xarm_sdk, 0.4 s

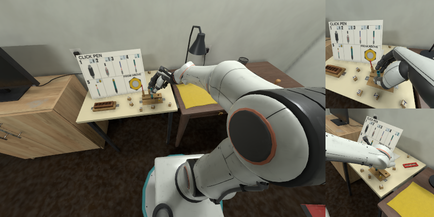R 559 184 123, -5 60 -80, 100 6 -1, 24, tips 22 44 177, 34 89 178, 9 90 178, -14 57 94, -30 55 84. Base. Camera 16 151 605, 62 -5 -78, -7 -100 0
arm.set_servo_cartesian([558.6, 183.7, 122.8, -179.4, -37.3, 93.4])
arm.set_gripper_position(152)
arm.move_thumb(21.9, 43.8, 176.8)
arm.move_index(33.8, 89.5, 178.0)
arm.move_middle(8.8, 89.5, 177.9)
arm.move_ring(-14.0, 57.0, 93.9)
arm.move_little(-30.5, 55.2, 84.1)
base.move(0.0, 0.0, 0.0)

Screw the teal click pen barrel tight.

arm.set_servo_cartesian([562.7, 181.4, 121.2, -179.4, -44.2, 120.9])
arm.set_gripper_position(155)
arm.move_thumb(21.8, 43.9, 176.8)
arm.move_index(33.7, 90.1, 177.7)
arm.move_middle(8.7, 89.4, 177.4)
arm.move_ring(-14.0, 57.1, 93.2)
arm.move_little(-30.1, 55.0, 83.7)
base.move(0.2, 0.0, 0.0)
